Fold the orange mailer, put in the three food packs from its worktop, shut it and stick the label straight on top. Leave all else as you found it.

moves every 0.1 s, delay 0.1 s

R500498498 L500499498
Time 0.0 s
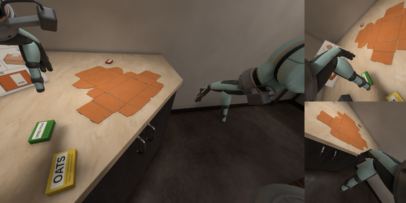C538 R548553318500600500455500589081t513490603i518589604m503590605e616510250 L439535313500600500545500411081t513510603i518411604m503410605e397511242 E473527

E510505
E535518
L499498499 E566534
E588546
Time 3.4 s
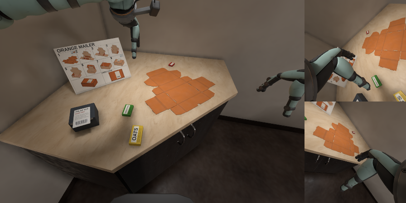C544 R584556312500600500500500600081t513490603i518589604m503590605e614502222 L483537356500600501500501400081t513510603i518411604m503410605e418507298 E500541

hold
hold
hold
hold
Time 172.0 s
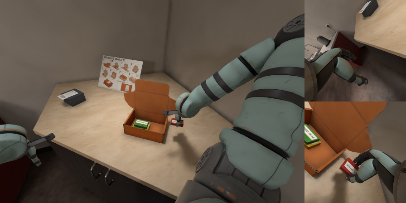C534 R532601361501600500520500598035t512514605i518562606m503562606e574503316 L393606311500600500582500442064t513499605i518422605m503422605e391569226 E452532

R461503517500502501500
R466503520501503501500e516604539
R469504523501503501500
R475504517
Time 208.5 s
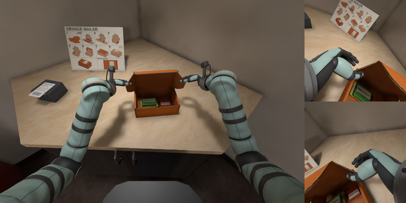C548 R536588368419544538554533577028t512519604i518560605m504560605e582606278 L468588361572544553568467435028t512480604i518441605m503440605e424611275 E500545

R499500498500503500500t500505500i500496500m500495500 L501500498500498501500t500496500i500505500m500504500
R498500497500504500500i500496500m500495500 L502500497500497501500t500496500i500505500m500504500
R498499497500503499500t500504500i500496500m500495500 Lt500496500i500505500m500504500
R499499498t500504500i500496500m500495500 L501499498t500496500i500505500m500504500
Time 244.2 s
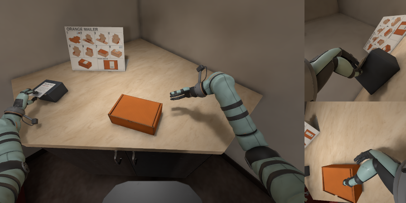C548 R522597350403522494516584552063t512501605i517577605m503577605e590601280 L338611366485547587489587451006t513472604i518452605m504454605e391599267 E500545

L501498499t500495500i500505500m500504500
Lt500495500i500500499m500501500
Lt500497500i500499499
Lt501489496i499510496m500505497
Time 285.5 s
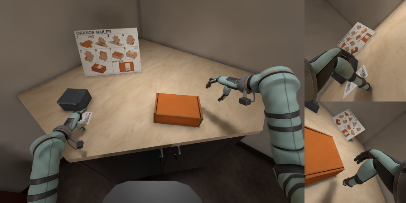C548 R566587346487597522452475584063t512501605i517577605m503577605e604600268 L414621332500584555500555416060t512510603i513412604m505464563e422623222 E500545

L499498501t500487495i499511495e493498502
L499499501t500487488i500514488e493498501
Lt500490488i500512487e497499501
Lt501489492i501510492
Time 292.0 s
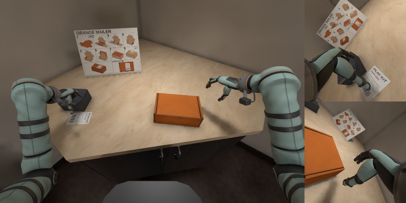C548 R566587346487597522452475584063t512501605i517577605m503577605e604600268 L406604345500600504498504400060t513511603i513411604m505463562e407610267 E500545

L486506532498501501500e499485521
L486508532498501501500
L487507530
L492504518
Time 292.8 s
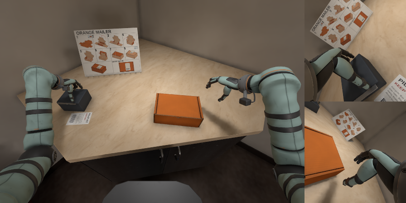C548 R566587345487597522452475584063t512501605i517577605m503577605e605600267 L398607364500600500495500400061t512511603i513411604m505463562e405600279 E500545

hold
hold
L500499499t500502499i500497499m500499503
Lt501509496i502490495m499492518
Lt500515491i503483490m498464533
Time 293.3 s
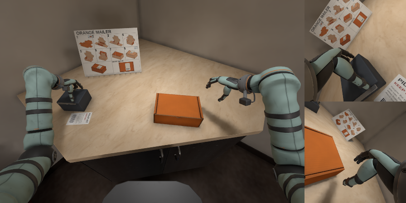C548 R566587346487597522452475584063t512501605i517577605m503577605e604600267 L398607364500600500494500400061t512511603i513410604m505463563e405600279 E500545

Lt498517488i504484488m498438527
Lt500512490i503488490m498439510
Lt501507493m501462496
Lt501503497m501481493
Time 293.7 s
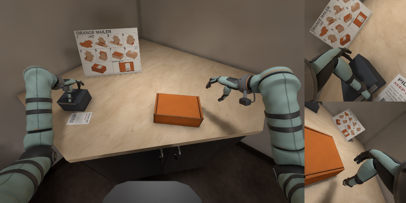C548 R566587346487597522452475584063t512501605i517577605m503577605e604600267 L398607364500600500494500400081t512528592i517393592m502408598e405600279 E500545

hold
L500500499
L500508500501500500500
L500517500502500500500
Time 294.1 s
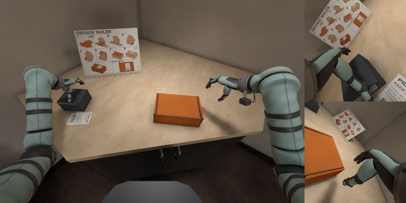C548 R566587346487597522452475584063t512501605i517577605m503577605e604600267 L398608364500600500494500400081t513531589i518390589m503390591e405600279 E500545

L500517500
L500512499
L500505499
L500502499
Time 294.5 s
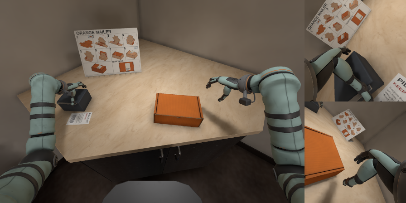C548 R566587346487597522452475584063t512501605i517577605m503577605e604600267 L398615364500600501494501400081t513532589i518390589m503389591e406603277 E500545

hold
hold
Lt500498502i500502502m500502502
L499501499t500495504i500505504m500505504
Lt500495505m500505504
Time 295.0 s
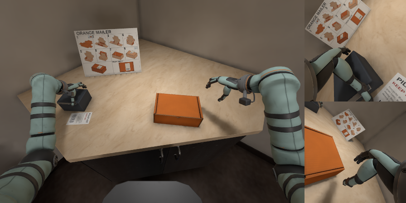C548 R566587346487597522452475584063t512501605i517577605m503577605e604600268 L398615365500600500494500400081t513531589i517391590m503390592e406603277 E500545

Lt500497503i500504503m500505504
Lt500500499i500504503m500505504
Lt500500499i500503503m500505504
Li500503503m500505504
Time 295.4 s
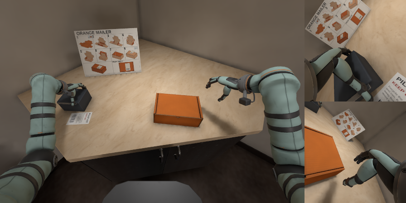C548 R566587346487597522452475584063t512501605i517577605m503577605e604600268 L398615365500600500494500400081t513531590i517396594m503396596e405603277 E500545

Li500498499m500505504
Lt500495504i500504502m500503500
Lt500484511i500514506m500508501
Lt500474515i500521508m500513502
Lt500479512i500515506m500510502
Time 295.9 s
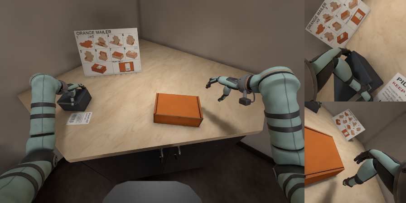C548 R566587346487597522452475584063t512501605i517577605m503577605e604600268 L398615365500600501494501400081t513530589i517398596m503400599e405603277 E500545

Lt500484509i500510504m500508502
L499501498t500488507i500509504m500507502
L499499496
L500499495
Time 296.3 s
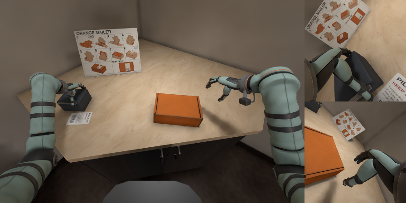C548 R566588346487597522452475584063t512501605i517577605m503577605e604600268 L398614365500600500494500400081t513529592i518399596m503400599e405603277 E500545

L500499495t499490505m501510502
L500500494t499492504i500513506m501512503
L500500494i500516506m501514503
Li500518508m500517504
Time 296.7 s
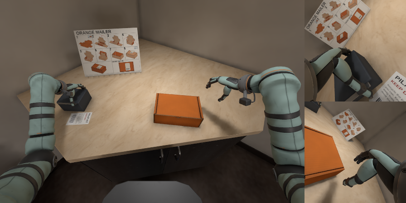C548 R566587345487597522452475584063t512501605i517577605m503577605e604600267 L398614363500600499494499400081t514523595i518395594m503396598e405603276 E500545

Li500519508
L500499495503500500500i500520508m500518504
hold
Lt499493503i499521508m500519504
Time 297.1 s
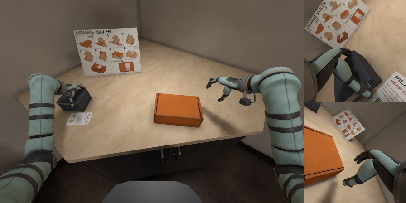C548 R566588345487597522452475584063t512501605i517577605m503577605e604600266 L398614362500600499495499400081t513524595i518395594m503396598e405603275 E500545

hold
Lt500492504i499523509m500520505
L500500495
L500499494t500492504i499525509m500522505
L499499493
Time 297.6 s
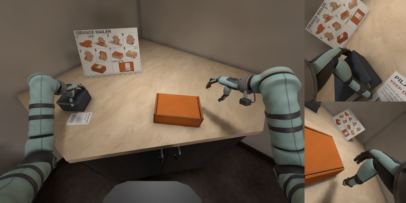C548 R566588345487597522452475584063t512501605i517577605m503577605e604600266 L398614362500600500494500400081t512525595i518396595m504397599e405603275 E500545

L499499492
Lt502488506i498523507
hold
Lt503487506i499524507m500521503
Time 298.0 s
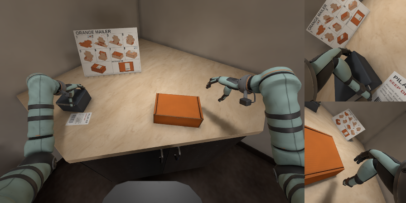C548 R566588345487597522452475584063t512501605i517577605m503577605e604600266 L398613361500600501494501400081t511525594i518399596m504399600e405604274 E500545

hold
Lt504486506i499526507m500523503
Lt503486507i498527508
Lt503485507i498528508m499524504
L498501495500499500500t503483507i498529507m499525503
L498500494t502467511i499525507m500516502
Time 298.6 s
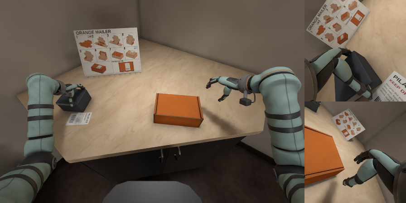C548 R566588345487597522452475584063t512501605i517577605m503577605e604600266 L398613361500600500494500400081t512525595i518399596m504399600e405604274 E500545

L498500494499499500500
L498499494498499500500
L498499495498499500500t503468510i499526507m500517503
L498501496498499501500t503468508i499528507m500519504
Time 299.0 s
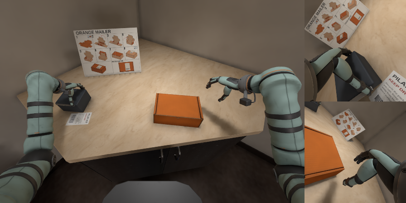C548 R566588345487597522452475584063t512501605i517577605m503577605e604600267 L398611361500600496494496400081t512513601i518402598m504401599e404602277 E500545

Lt503469505
Lt503471504i499527507m500518504
hold
Lt503472503
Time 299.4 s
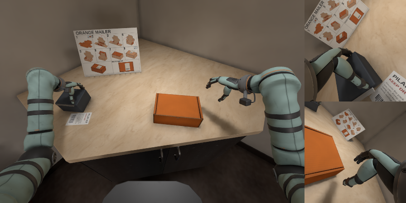C548 R566588345487597522452475584063t512501605i517577605m503577605e604600266 L398611362499600494494494400081t512509603i518404599m504402600e404601278 E500545

Lt503472503
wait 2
L498507495
L498507496
L498507497
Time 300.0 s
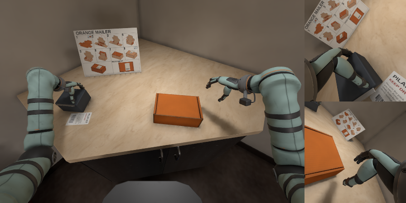C548 R566588345487597522452475584063t512501605i517577605m503577605e604600267 L398610362499600494495494400081t513508604i518405600m504403601e404601278 E500545

L498507497503500499500
L498507497
L498507497
L498507498503500500500
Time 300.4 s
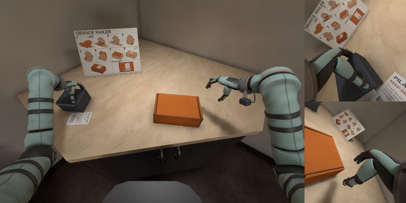C548 R566588345487597522452475584063t512501605i517577605m503577605e604600267 L398611363500600494494494400081t513509603i518407601m504405602e404600279 E500545

L498507498504500500500
L498507498t502461500i499533506m500523504
L498507499504499500500
L498507498
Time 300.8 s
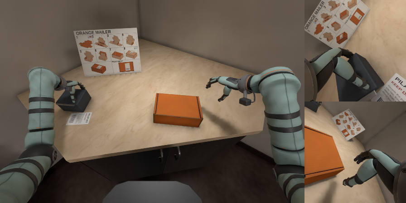C548 R566588345487597522452475584063t512501605i517577605m503577605e604600267 L398611364500600495494495400081t513510603i518410603m503409604e404600280 E500545

Lt502460499i499530503
hold
hold
L498509495
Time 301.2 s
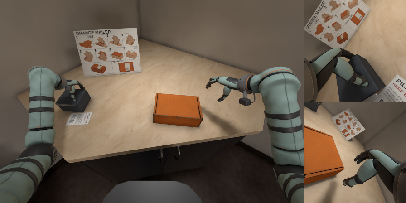C548 R566588345487597522452475584063t512501605i517577605m503577605e604600267 L398610365500600495495495400079t512504604i517413604m503412606e404599280 E500545

L498508497505500500500
L498507497
L498506497505501499500
L498502497t502468499i500525502
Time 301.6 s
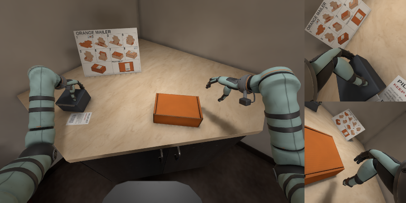C548 R566588345487597522452475584063t512501605i517577605m503577605e604600267 L398609365500600496495496400074t513502604i517416605m503415606e405599281 E500545

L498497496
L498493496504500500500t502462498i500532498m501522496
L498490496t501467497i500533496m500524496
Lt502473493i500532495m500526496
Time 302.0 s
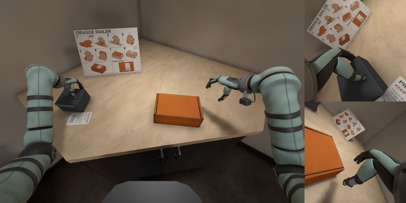C548 R566587345487597522452475584063t512501605i517577605m503577605e604600266 L398607365500600498495498400051t513487606i517424606m504423606e405599280 E500545

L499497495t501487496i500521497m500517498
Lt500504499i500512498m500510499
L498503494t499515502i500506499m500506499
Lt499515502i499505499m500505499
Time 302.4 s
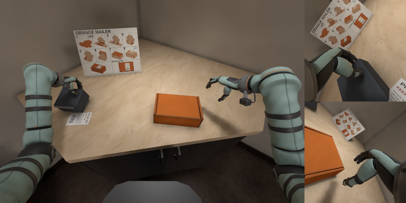C548 R566588345487597522452475584063t512501605i517577605m503577605e604600266 L398605365500600500494500400030t514474603i518433605m503432605e404599280 E500545

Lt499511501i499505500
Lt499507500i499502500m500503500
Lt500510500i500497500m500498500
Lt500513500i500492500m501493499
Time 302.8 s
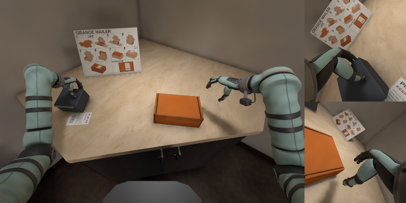C548 R566587345487597522452475584063t512501605i517577605m503577605e604600266 L398606365500600500494500400049t513488604i518427605m503426606e404599279 E500545

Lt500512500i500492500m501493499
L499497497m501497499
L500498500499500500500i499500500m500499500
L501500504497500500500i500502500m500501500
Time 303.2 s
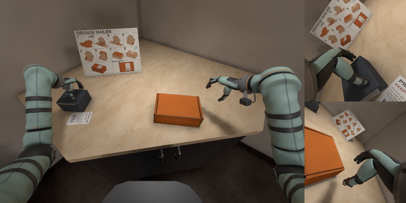C548 R566587345487597522452475584063t512501605i517577605m503577605e605600267 L398606365500600500494500400070t513500604i518417605m504418605e405599280 E500545

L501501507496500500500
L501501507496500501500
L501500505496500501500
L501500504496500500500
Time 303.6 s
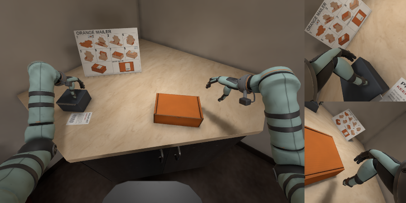C548 R566587345487597522452475584063t512501605i517577605m503577605e604600267 L398607368499600493494493400069t512501604i518420605m504419605e405596284 E500545

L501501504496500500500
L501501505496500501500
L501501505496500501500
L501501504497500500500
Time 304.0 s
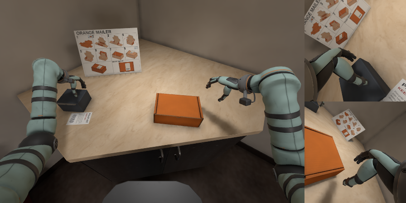C548 R566587345487597522452475584063t512501605i517577605m503577605e605600267 L399608370499599487495487401069t512501604i518420605m504419605e406593287 E500545

L501501503497500500500
L501500503497500500500
L500500503497500500500
L500500503497500500500
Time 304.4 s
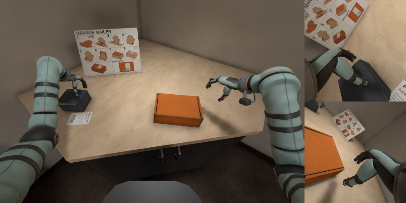C548 R566587345487597522452475584063t512501605i517577605m503577605e604600267 L399609372499598482494482402069t512501604i518420605m504419605e407590290 E500545

L501499503
L501499502
L500498502
L500497502
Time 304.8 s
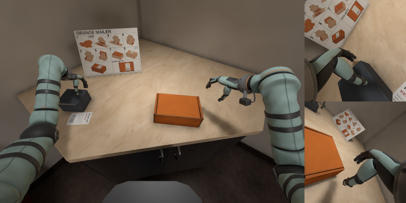C548 R566587345487597522452475584063t512501605i517577605m503577605e604600267 L399610373499598480494480402069t512501604i518420605m504419605e408587292 E500545

L500494501501500500500
L500489500504500500500
L500486499507500500500
L500486498507500500500
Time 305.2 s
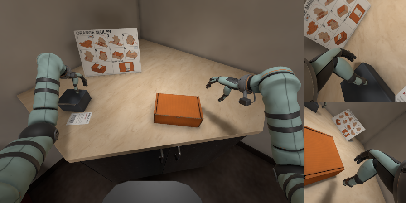C548 R566587345487597522452475584063t512501605i517577605m503577605e604600267 L399607374499599484494484402069t512501604i518420605m504419605e408587293 E500545

L500489498505500499500
hold
hold
hold
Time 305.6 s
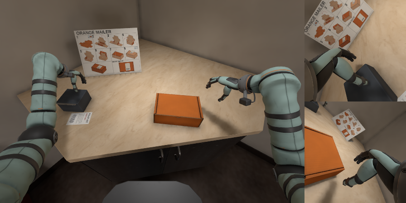C548 R566587345487597522452475584063t512501605i517577605m503577605e604600267 L399604375500599489494489401069t512501604i518420605m504419605e407588291 E500545

Lt500501500
Lt500503500i500497500m500499500
Lt500506500i500494500m500496501
Lt500507499i500493499m500493500
Lt500506499i500495499m500492500
hold
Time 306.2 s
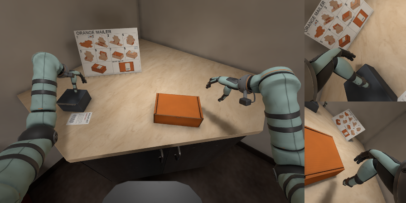C548 R566587345487597522452475584063t512501605i517577605m503577605e604600267 L399604375500599489494489401081t512508604i518413605m504414605e407588291 E500545

hold
hold
L500497498m500501500
L500491493503500500500t500495501i500506501m500506500
L499486488507500500500t500489501i500511501m500512500e500512491
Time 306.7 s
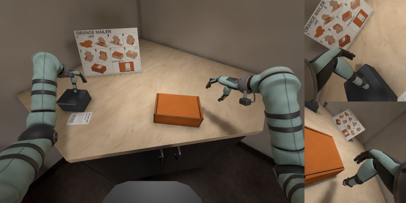C548 R566587345487597522452475584063t512501605i517577605m503577605e604600267 L399603374500599489494489401081t512510603i518411604m504410605e407588291 E500545

L498490480512500499500t500487501i500513501m500512500
L498496472515500499500t500488500i500512500m500512500
L497499468517500499500t500489500i500511500m500512500
L497500468518501498500t500488500i500510500m500512500
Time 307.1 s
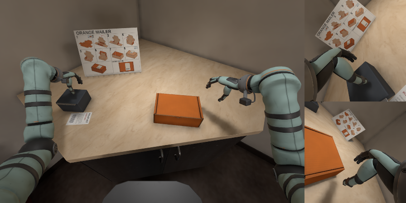C548 R566587345487597522452475584063t512501605i517577605m503577605e604600267 L399600367500600506495506400060t512497605i518425606m504424605e405598282 E500545

L497501469518501498500t500488500i500510500m499511500
L497501469517501498500t501489499i500506499m500503499
L498501469517501499500t500501500i500502500m500501500e512525458
L498501469518501499500t500499500i500502500m500503500e517523458
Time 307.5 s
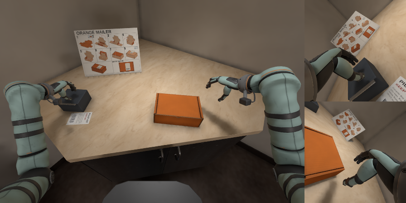C548 R566587346487597522452475584063t512501605i517577605m503577605e605600267 L397600354503594533494533406034t513483604i518437605m503437605e405611262 E500545

L498502470518500498500t501488497i500509498m500505499
L498503472517500498500t500499500i500502500m500501500
L498506479517501499500t501492498i500505499m500503499
L498510488518501499500t499505501i500496501m500500501e518509469
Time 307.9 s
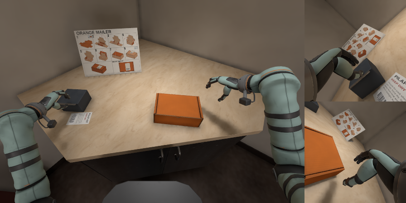C548 R566587346487597522452475584063t512501605i517577605m503577605e604600268 L397601342504582557494557418023t513477603i518443604m504440605e414620244 E500545

L499513497518500498500e511505473
L501515502518500498500e503501477
L501517505518500499500i500499500e499499482
L499517505517500499500e502500491
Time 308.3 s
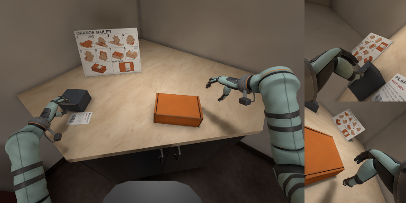C548 R566587346487597522452475584063t512501605i517577605m503577605e604600268 L397606341506563577495577437029t513481604i518440605m504440605e418623231 E500545

L498510503510499499500e504501498
hold
hold
hold
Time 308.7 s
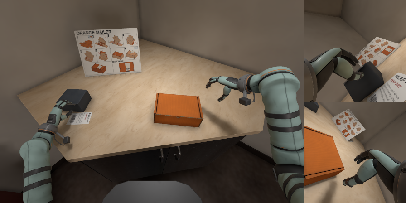C548 R566587346487597522452475584063t512501605i517577605m503577605e604600268 L396611343506550586497586450030t512482604i518440605m504440605e419623229 E500545

hold
L500501505
L501503512
L501503512
